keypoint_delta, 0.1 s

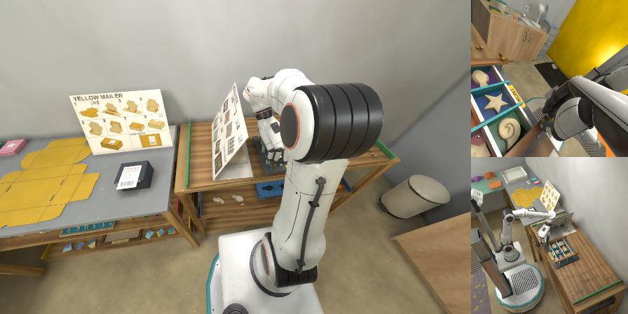R 178 537 447, 3 100 -5, 55 -6 -83, 14, tips 21 49 177, 33 84 178, 9 83 178, -14 57 94, -30 55 85. Base. Camera 652, 0 77 64, 100 0 0

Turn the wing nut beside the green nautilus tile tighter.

R503501500506499497487499497t500501499i500500500m500500500r500501499l500500500 B500500500
